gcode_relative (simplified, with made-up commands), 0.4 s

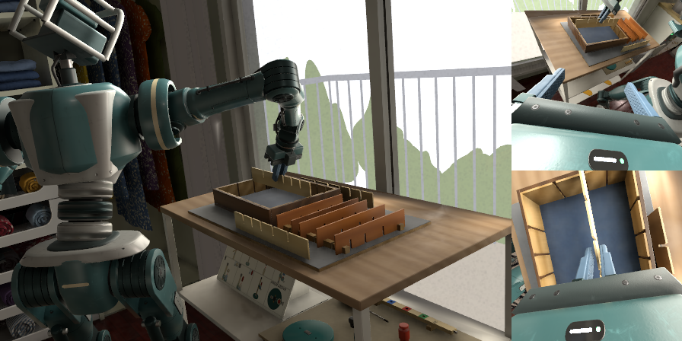R 315 -493 103, 42 27 -87, 54 -84 0, 13. L 363 66 270, -10 -86 -50, -99 8 7, 110. Base. Camera -1193 -496 479, 97 5 -23, 2 -99 -11

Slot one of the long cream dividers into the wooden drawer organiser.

T1 G91 G1 X-0.1 Y-0.4 Z0.1 A0.0 B-0.1 C-0.1 S2.2
